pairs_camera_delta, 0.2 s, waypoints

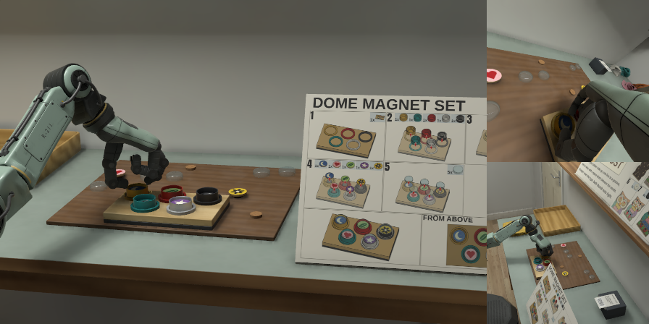R -214 51 1641, 3 95 32, 92 -15 37, 19, tips 22 30 129, 23 82 131, 8 53 78, -13 51 70. Base. Camera 622, -3 -95 -32

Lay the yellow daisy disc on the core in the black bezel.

position x=+0 y=+0 z=+0 grip=+4 thumb thumb_x=+0 thumb_y=-2 thumb_z=+0 index index_x=+0 index_y=+4 index_z=+0 middle middle_x=+0 middle_y=+0 middle_z=+5 ring ring_x=+0 ring_y=-2 ring_z=+4 | base forward=+0 left=+0 turn_left=+0.0
